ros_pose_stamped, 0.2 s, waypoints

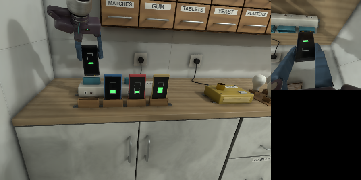R 879 -19 1064, 47 -29 -83, 52 86 -1, 74. Camera 264 410 1206, 54 -75 -38, -80 -60 5
pose: {position: {x: 0.8786, y: -0.0189, z: 1.0641}, orientation: {x: 0.256, y: 0.922, z: -0.082, w: 0.278}}
gripper: {position: 0.0741}

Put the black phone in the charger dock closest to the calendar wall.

pose: {position: {x: 0.8867, y: -0.0273, z: 1.0610}, orientation: {x: 0.253, y: 0.920, z: -0.084, w: 0.289}}
gripper: {position: 0.0584}
